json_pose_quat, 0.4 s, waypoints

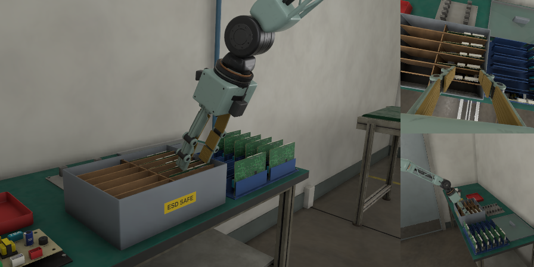R 1087 137 878, 44 2 -90, 5 -100 0, 74. Base. Camera 464 761 1160, 68 -70 -24, -71 -70 2
{"arm": {"position": [1.087, 0.137, 0.878], "rotation": [0.007, -0.974, -0.024, -0.225], "gripper": 0.074}, "base": [0.000, 0.000, 0.000]}

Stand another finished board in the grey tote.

{"arm": {"position": [1.087, 0.137, 0.875], "rotation": [0.006, -0.974, -0.025, -0.226], "gripper": 0.066}}
